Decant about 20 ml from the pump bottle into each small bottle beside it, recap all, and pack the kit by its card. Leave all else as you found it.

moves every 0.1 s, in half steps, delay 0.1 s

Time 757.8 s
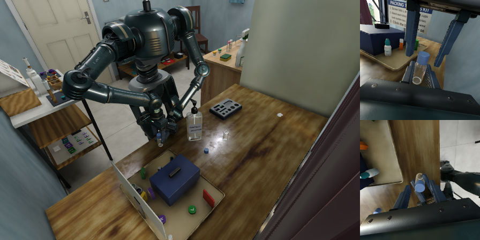C541 R463670418500600500425500566049e403577392 L459676415458514410409500542026e524624508

hold
R500498500501500498483
R500496500499500497469
hold
hold
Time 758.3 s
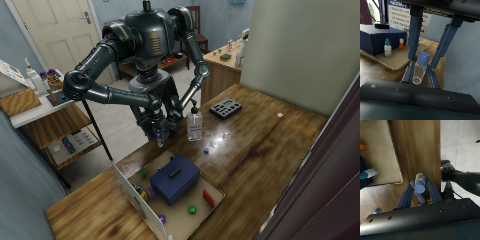C541 R463670418501600500425501566025e403577392 L459676415458514410409500542026e524624508

hold
hold
hold
R500500500500492500500
R500500500500454500500
R500500500502412501500
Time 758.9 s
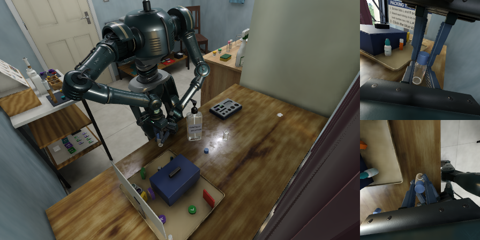C541 R463670418501600500418501557023e403577392 L459676415459514410409500541027e524624508

R500500500502390501500e510484495
R500500500502386501500
R500500500502384501500e504498500
R500500500502386501500
R500500500500386500500e496504500
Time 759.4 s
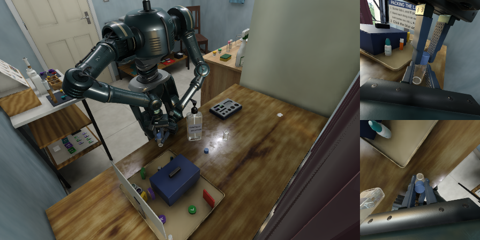C541 R462669418500600501404500471023e404575392 L459676415458513410409499542026e524624508

R500500500500384500500
R500500500502386501500
R500500500502386501500e502502501
R502500501502384501500
R500500500502384501500
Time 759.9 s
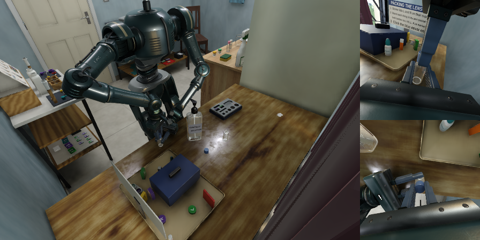C541 R462669418500600501476501403023e404575392 L460676415458513410409499542026e524624508

R500500500502386501500e504500500
R500500500500386500500
R502500501500386500500
R502500501500384500500e504502500
R502500501501384503500
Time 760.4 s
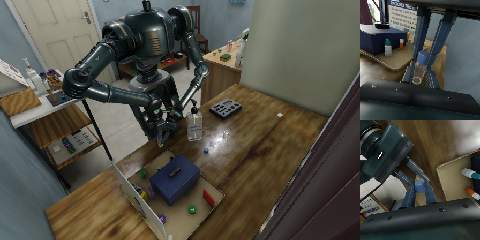C541 R462669418500600500571500429023e404574392 L459676416458513410409500542026e524624508

R500500500502386501500e504504501
R500500500500386500500
R499500502500386500500
R499500502500384500500e499506502
R499500502502386501500
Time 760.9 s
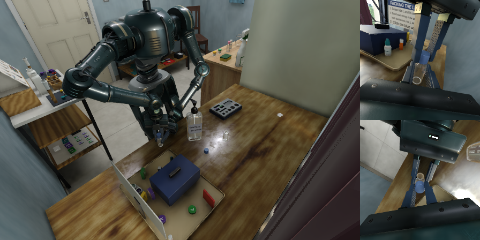C541 R462669418500600500597500524023e404574392 L459676416458513410409500542026e524624508

R499500502500386500500
R500500500500386500500e500500500
R500500500500386500500
R500500500500386500500
R500500500500386500500
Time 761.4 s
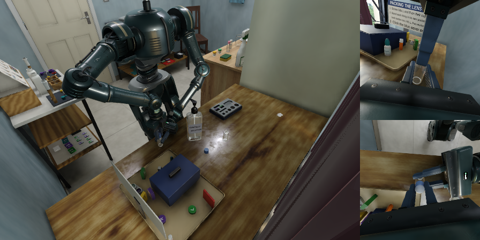C541 R463669418501600499531500595023e404574392 L459676416458514410409500542026e524624508

R500500500500392500500
R500500500500432500500
hold
R501500498500496500500
hold
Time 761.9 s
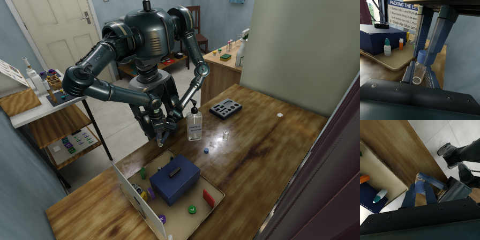C541 R463669418501600500470501595023e406572391 L459676416458514410409500542026e524624508

hold
hold
hold
R500500500500500500512
hold
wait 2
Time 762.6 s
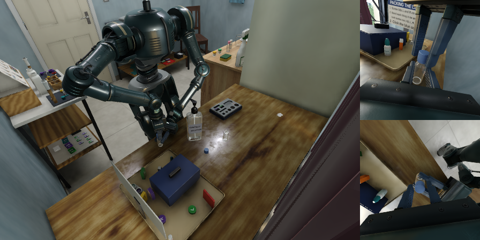C541 R463669418501600500470501595035e406572391 L459676415458514410409500542026e524624508

R500500500500524500500
R500500500500568500500
R498502499500600500500
R498502499498610499500
R500500500497612501500e495512502
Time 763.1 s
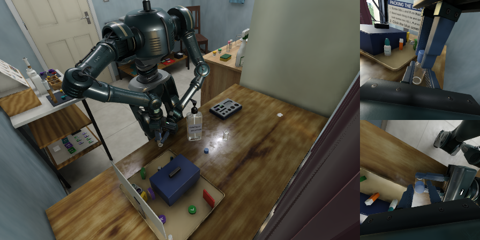C541 R462669418500600499530501596035e403575392 L459676415458514410409500542026e524624508

R502500501500614500500
R503500499500614500500
R498502499500614500500e495508502
R498500499498612499500
R500500500498612499500
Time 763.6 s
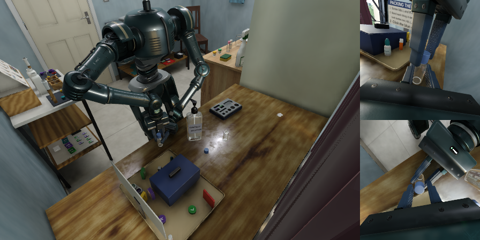C541 R462669418500600499597501525035e402578393 L459676415458514410409500542026e524624508

R499500502500612500500
R500500500500612500500
R500500500500612500500
R500500500498612499500e497506503
R500500500498614499500
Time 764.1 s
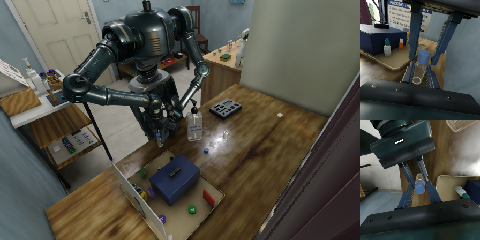C541 R462669418499600500573501431035e400581394 L459676415458514410409500542026e524624508

R502500501500614500500
R500502500500588500500
R500500500500544500500
R500500500
hold
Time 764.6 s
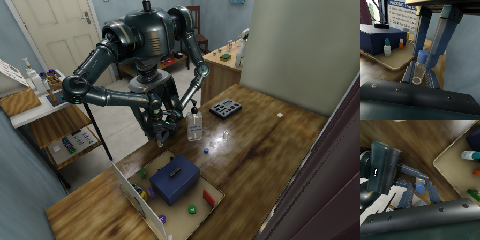C541 R462669418500600501520501402035e399582394 L459676415458514410409500542026e524624508

R500500500499500502483
hold
R500500500500500500500
hold
hold
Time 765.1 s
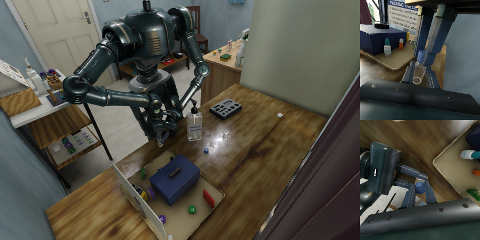C541 R462669418499600500520500402023e399582394 L459676415458514410409500542026e524624508

hold
R500500500500476500500
R500500500500432500500
R500500500502400501500e508488495
R500500500502388501500
R500500500502388501500
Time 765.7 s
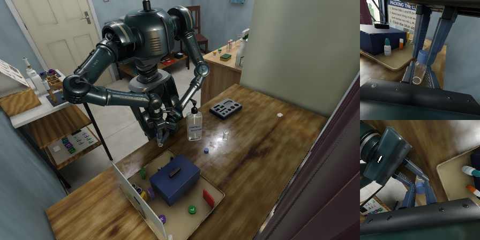C541 R462669418499600500573501431023e400580394 L459676415458514410409500542026e524624508

R500500500502388501500
R500500500503388499500e506486496
R501500498502386501500
R501500498502388501500
R501500498502386501500
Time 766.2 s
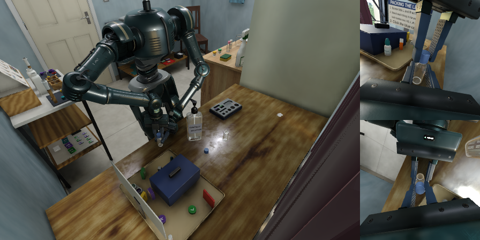C541 R462669418499600499599501515023e402578393 L459676415458514410409499542026e524624508

R500500500502386501500e510486495
R500500500500386500500
R502500501500388500500
R502500501502386501500
R501500498502386501500e512484496
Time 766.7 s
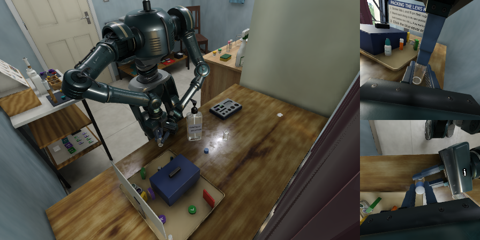C541 R462669418500600499539501592023e403575392 L459676415458513410409500542026e524624508

R501500498502388501500
R502496501500412500500
R502488501500454500500
R502482501
R500480500
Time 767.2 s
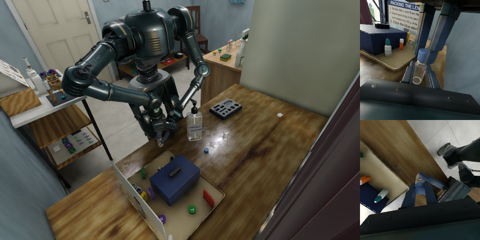C541 R463666418500600500470501595023e404572391 L459676415458513410409500542026e524624508

R500484500500500500500
hold
hold
hold
R497474497
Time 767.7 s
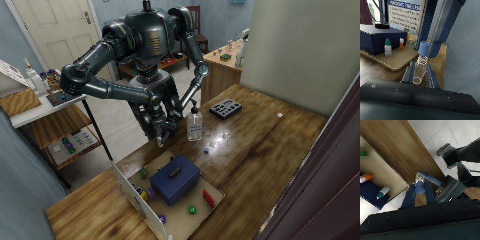C541 R463664418501600500469501595023e403571392 L459676415458514410409500542026e524624508

R491454490500504500500
R472482468500518500500
R452528445500532500500 L500502500500500500520
R444556434500540500500
R443562436500540500500 L500500504
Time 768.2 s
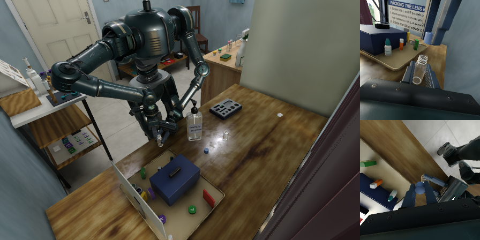C541 R456663410501600500485500599023e391570395 L459677415458514410409500542032e524624508

R443564436500538500500 L511488528
R443564436498536499500 L524472550
R453558444497532501500 L521442545e568484535
R463550456499526502500 L510418523
R478540474500516500500 L502404507
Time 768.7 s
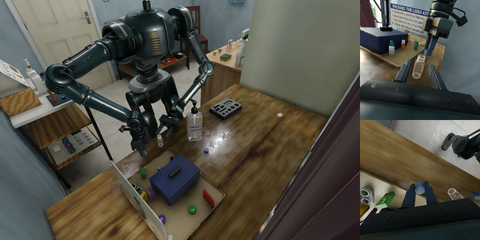C541 R442679394500600499517501599023e387573397 L463668424459514410409500542046e537621515

R488532487 L499402502
R497518497 L500402500e539450481
R500506500500500500513 L500404500
L500404500
R500500500 L500404500
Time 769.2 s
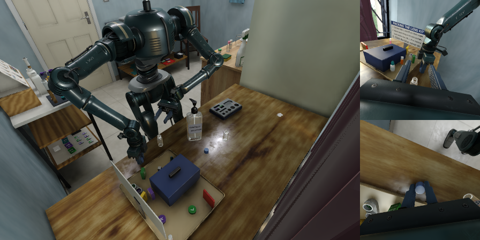C541 R440685392500600500522500598032e389575397 L463643424459514410409500542046e547608511

L504404501
L512410507498498499514
L538432519496488500500e531456508
L564458529493474502526
L585474537490468503500
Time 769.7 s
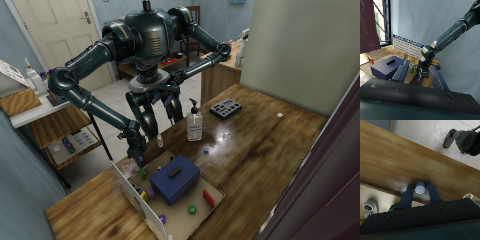C541 R440685392500600500522500598036e389575397 L471621428467512406406501533066e555596511

L591480541490466503522
L592482544491466501500
L592482544491466501519e525508563
L591486543491466501500e521508562
L585494541491468501511e516512560
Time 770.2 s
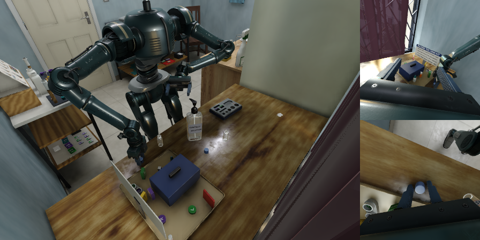C541 R440685392500600500522500598036e389575397 L493616438493505400400501507102e562599528

L566520534493476502500e506522552
L551548524495482502500e497528542
L529580513497490501500e487536527
L511596504e478542513
L500606500e473544503
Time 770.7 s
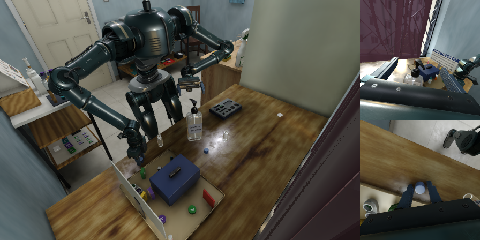C541 R440685392500600500522500598036e389575397 L506628444510500401401500490108e561607537

L498604499e471542497
L500598500e471538497
L500586500e474534496
L500550500
L500518500
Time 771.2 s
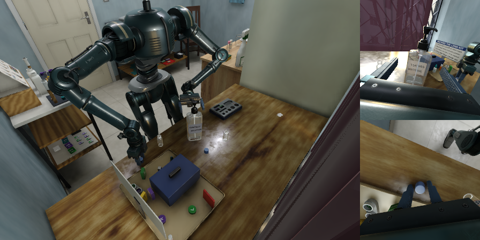C541 R440685392500600500522500598036e389575397 L506653444510500400400500490108e554616537

hold
hold
L502498477501496498500
L505496453501494498500
L506496438500496500500
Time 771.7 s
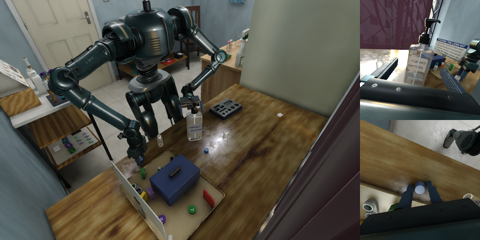C541 R440685392500600499522500598036e389575397 L506653441512500401401501488108e553616534

L508498435
L508498435
L508498441
L504500463e491494473
hold
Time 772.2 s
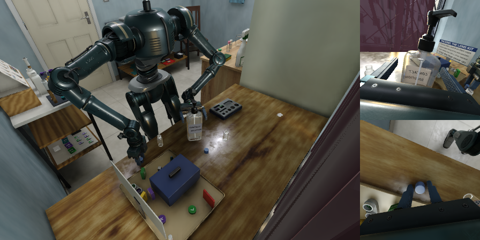C541 R440685392500600500522500598036e389575397 L508652425513500401401501487108e549616525

L500500500
L502500501500500500462
hold
L500500500
hold
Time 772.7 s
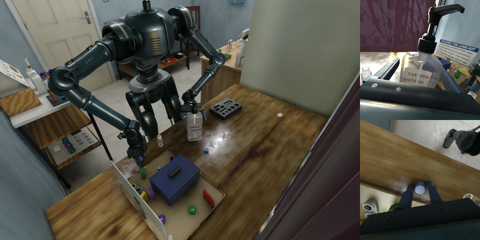C541 R440685392500600500522500598036e389575397 L508653425513500401401500487091e549616524

hold
hold
hold
hold
R504476501
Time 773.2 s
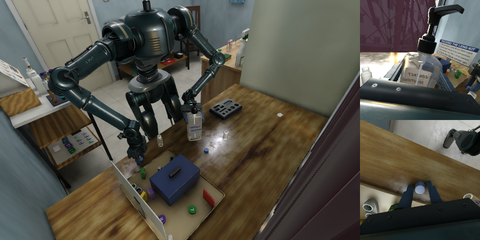C541 R440685392500600500522500598036e389575397 L508652425513500401401501487075e549616524

R510454506500506500503
R523442513500538500500
R537440521500574500503
R546442526499592502500
R551442530499598502500
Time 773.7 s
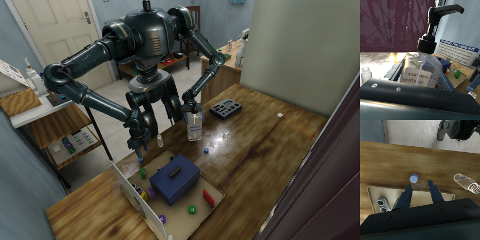C541 R447671396500600499561501579042e386572398 L508652425513500401401501487075e549616524

R552444531498598499500
R553444529498598499505
R551446528500598500500e531492486
R551446530500596500503e538488485
R552444531500598500500
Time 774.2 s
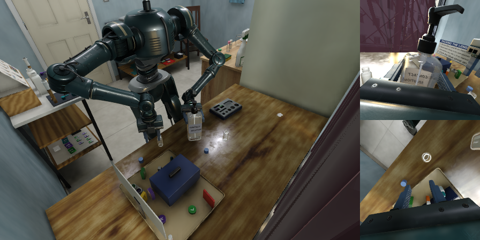C541 R460656404499600499600501504050e393570395 L508652425513500401401501487075e549616524

R553444529500598500500
R551444528500598500500
R552444531498598499505
R552444531498596499500e550484487
R553444529500598500503e554482487
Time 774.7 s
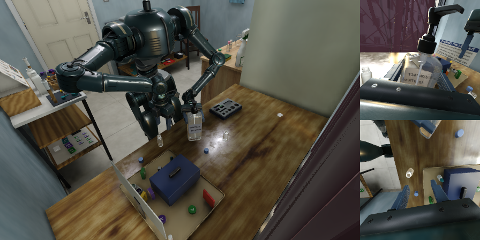C541 R474641412499600500568500426055e404568391 L508652425513500401401501487075e549616524

R553444529500600500500e557478492
R551446530500598500500
R551444528498598499500
R553444529498598499505
R553444529498596499500e556470500
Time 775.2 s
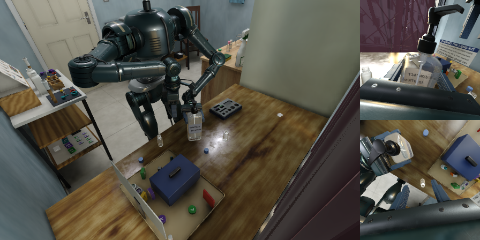C541 R487626419500600500487500401063e419563390 L508652425513500401401501487075e549616524

R552444531500598500503
R551444530500598500500
R551444528500598500500
R551446528498598499500
R551452528498596499504e556462517
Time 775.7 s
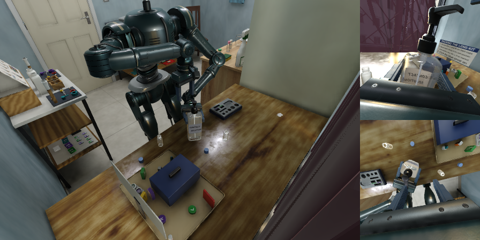C541 R501612427500600501415500447066e434555392 L508652425513500401401500487075e549616524

R546476526498586499500
R537506521500572500500
R521544512501544498500
R509564505
R499550502
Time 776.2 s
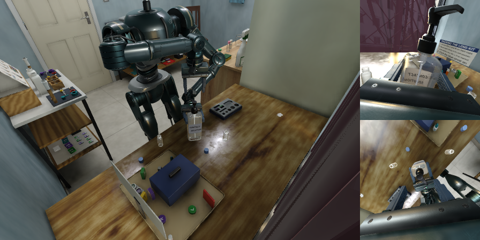C541 R509616432501600501400501496070e443554394 L508652425513500401401500487075e549616524

R500520500
R501502498500500500500
hold
R500500500
R501512498
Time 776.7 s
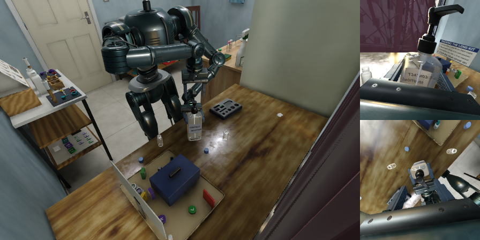C541 R509618432501600501400501496070e443556394 L508652425513500401401500487075e549616524

R500524494499500502500
R500540494
R499552497
R498558499
R500558500
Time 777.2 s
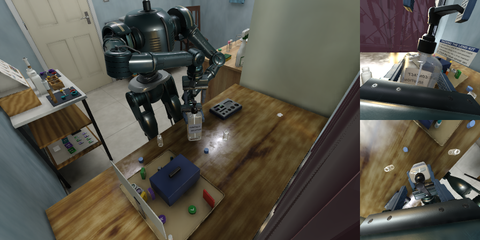C541 R509629431500600500400500496070e445561394 L508652425513500401401500487075e549616524

R500556500
R498552499
R500532500
R500512500
Re500492500
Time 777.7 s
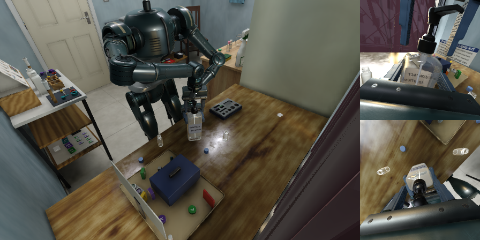C541 R509639431500600500400500496070e446566394 L508652425513500401401500487075e549616524

hold
R500500500
R500502500500498500470
R500502500498498499500
R500502500
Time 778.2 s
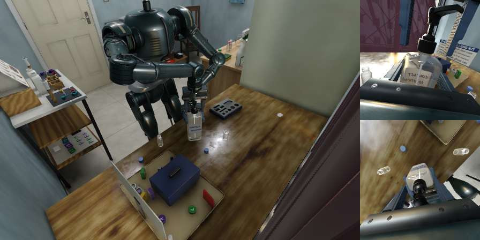C541 R509639431500600500400500495060e446565394 L508652425513500401401500487075e549616524

hold
hold
R500500500500500500484
hold
hold
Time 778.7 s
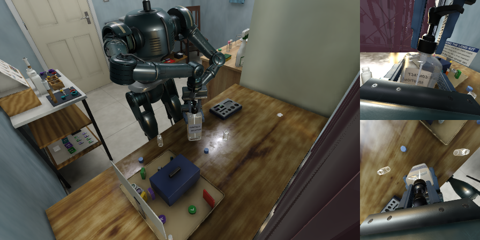C541 R509639431500600499400500495032e446565394 L508652425513500401401500487075e549616524

hold
R500500500500476500500
R500500500500432500500
R500500500501396503500
R500500500501384503500
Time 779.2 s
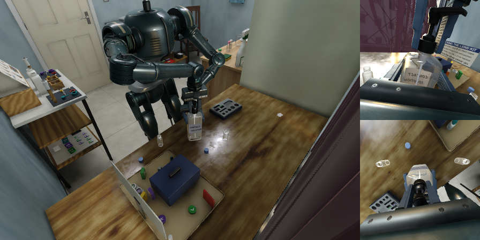C541 R509639431500600499415500447031e446565394 L509652425514500401401500486075e549616524

R500500500501382503500e502492501
R500500500502382501500
R500500500502384501500
R502500501501386503500
R502500501501386503500
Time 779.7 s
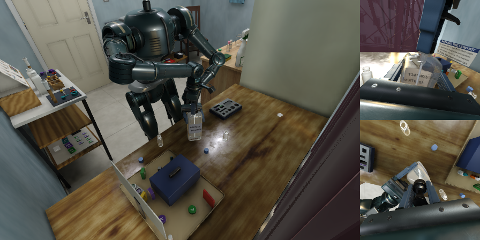C541 R509639431501600500492500400031e445565394 L509652425513500401401500487075e549616524

R501500503501384503500e506492502
R501500503501384503500
R501500503501384503500
R501500503501384503500
R499500504501384503500
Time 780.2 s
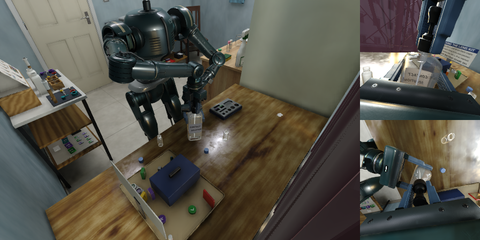C541 R509639430501600500581499442031e446564394 L509652425513499401401500487075e549616525

R499500504501384503500
R499500504501386503500e504494501
R499500504501386503500
R499500504501384503500
R499500504500384504500
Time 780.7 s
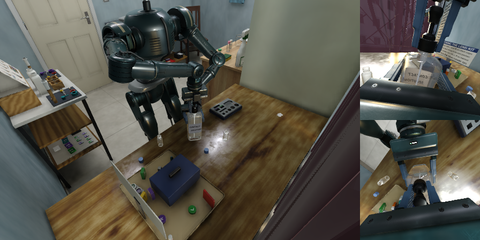C541 R509639430501600501591499541031e446563394 L508652425513499401401501487075e549616525

R499500504501384503500e506494502
R499500504501386503500
R499500502499386502500
R497500501499384502500
R497500501499384502500
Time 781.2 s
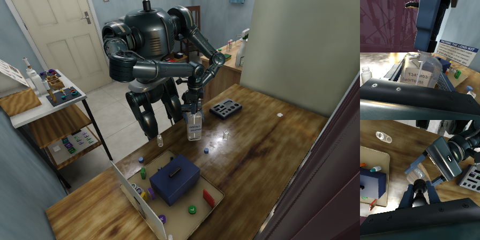C541 R509639431500600500512500599031e446563394 L508652425512500401401501488075e549616524

R497500501499408502500
R497500501499454502500
hold
hold
R498500499499500502540
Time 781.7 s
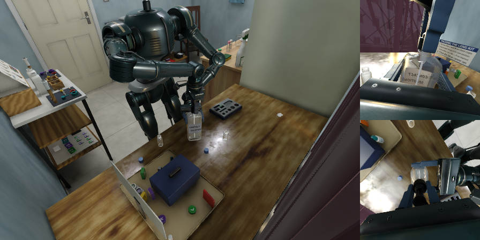C541 R509639431500600500471500596031e446563394 L508652425512500401401501488075e549616524

R498500499499500502540
R500500500500502500540
R500500500500502500540
R500500500500500500540
R500500500500500500537
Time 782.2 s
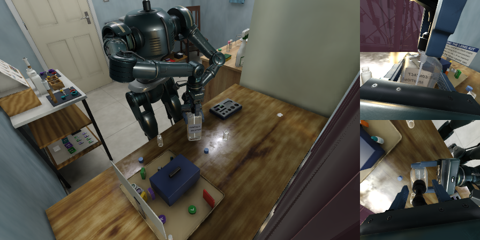C541 R509639431500600500471500596070e446563394 L508652425513500401401500487075e549616524

hold
hold
hold
hold
R500502500500508500500
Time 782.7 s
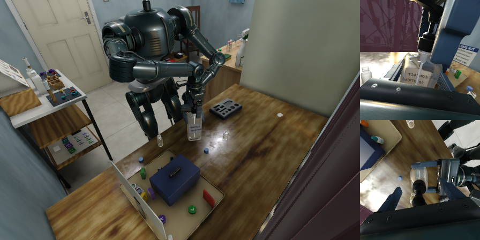C541 R509639431500600500471500596098e446563394 L508652425513500401401500487075e549616524

R500502500500544500500e502494501
R500500500500582500500
R502498501498602499500
R500500500498606499500
R500500500500606500500
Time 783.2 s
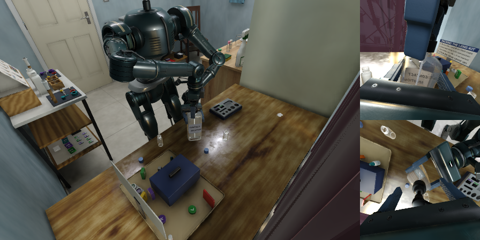C541 R509639431500600500537500593098e447563394 L508652425513500401401500487075e549615524

R500500500500608500500e498498499
R500500500500608500500
R500500500498606499500
R500500500498606499500
R500502500498606499500e500498500
